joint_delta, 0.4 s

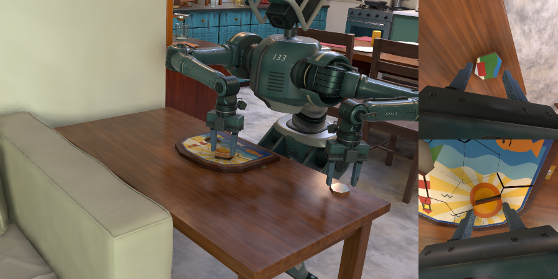R joints 93 -2 -96 92 -87 84 -116, 361 98 47, 0 0 -100, -49 87 -1, 57. L joints 100 127 -104 142 82 -91 -106, 178 430 34, 1 0 -100, -86 51 -1, 62. Torso joints 218. Base. Camera 1195 1204 605, -54 -77 -35, -83 56 5

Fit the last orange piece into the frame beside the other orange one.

R489499489500488490502495 L491489479501481515519496 B500500500
